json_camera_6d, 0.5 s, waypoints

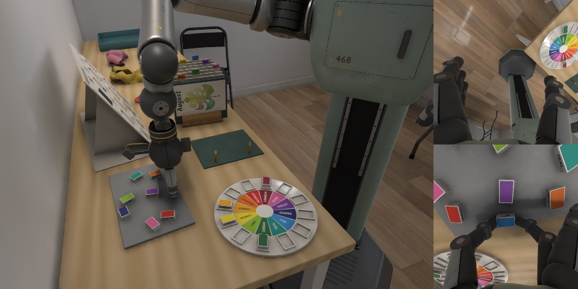R -113 105 723, 3 83 55, -26 -53 81, 28, tips 0 -23 146, 23 100 132, 0 22 147, -23 100 131. L 348 -17 355, 4 83 56, -83 -29 48, 126, tips 0 76 145, 23 -74 147, 0 -74 147, -23 -74 147. Base. Camera 515, -3 -83 -56
{"right": {"position": [-0.113, 0.105, 0.723], "rotation": [-0.965, 0.167, -0.201, -0.260, -0.527, 0.809], "gripper": 0.028, "thumb": [0.000, -0.023, 0.146], "index": [0.023, 0.100, 0.132], "middle": [0.000, 0.022, 0.147], "ring": [-0.023, 0.100, 0.131]}, "left": {"position": [0.348, -0.017, 0.355], "rotation": [-0.559, 0.481, -0.675, -0.828, -0.288, 0.481], "gripper": 0.126, "thumb": [0.000, 0.076, 0.145], "index": [0.023, -0.074, 0.147], "middle": [0.000, -0.074, 0.147], "ring": [-0.023, -0.074, 0.147]}, "base": [0.000, 0.000, 0.000]}

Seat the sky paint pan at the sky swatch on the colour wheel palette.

{"right": {"position": [-0.113, 0.099, 0.719], "rotation": [-0.965, 0.169, -0.200, -0.260, -0.528, 0.808], "gripper": 0.012, "thumb": [0.000, -0.016, 0.143], "index": [0.023, 0.091, 0.138], "middle": [0.000, 0.011, 0.143], "ring": [-0.023, 0.092, 0.138]}, "left": {"position": [0.348, -0.017, 0.355], "rotation": [-0.559, 0.480, -0.676, -0.828, -0.288, 0.481], "gripper": 0.126, "thumb": [0.000, 0.076, 0.145], "index": [0.023, -0.074, 0.147], "middle": [0.000, -0.074, 0.147], "ring": [-0.023, -0.074, 0.147]}, "base": [0.000, 0.000, 0.000]}
